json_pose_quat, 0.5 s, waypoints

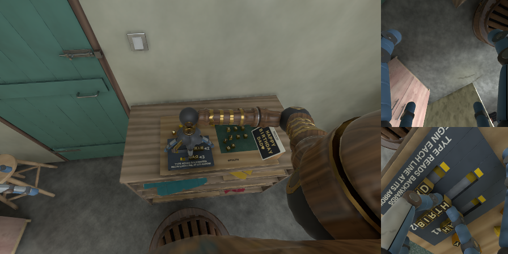R 497 -127 51, 0 0 -100, 99 -17 0, 18, tips 0 -19 180, 130 0 170, 0 19 180, -130 0 170. L 365 555 300, 0 0 -100, 0 -100 0, 195, tips 0 110 179, 110 0 179, 0 -110 179, -110 0 179. Base. Head -16 55. Camera 104 -18 847, 55 -16 -82, -28 -96 0
{"right": {"position": [0.497, -0.127, 0.051], "rotation": [0.001, 0.766, 0.643, -0.001], "gripper": 0.018, "thumb": [0.000, -0.019, 0.180], "index": [0.130, 0.000, 0.170], "middle": [0.000, 0.019, 0.180], "ring": [-0.130, 0.000, 0.170]}, "left": {"position": [0.365, 0.555, 0.300], "rotation": [0.001, 1.000, 0.000, -0.001], "gripper": 0.195, "thumb": [0.000, 0.110, 0.179], "index": [0.110, 0.000, 0.179], "middle": [0.000, -0.110, 0.179], "ring": [-0.110, 0.000, 0.179]}, "base": [0.000, 0.000, 0.000], "head": [-0.282, 0.960]}

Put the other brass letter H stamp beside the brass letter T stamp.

{"right": {"position": [0.497, -0.128, 0.049], "rotation": [0.002, 0.766, 0.643, 0.000], "gripper": 0.019, "thumb": [0.000, -0.020, 0.180], "index": [0.130, 0.000, 0.169], "middle": [0.000, 0.020, 0.180]}, "left": {"rotation": [0.000, 1.000, 0.000, -0.001]}, "head": [-0.280, 0.959]}
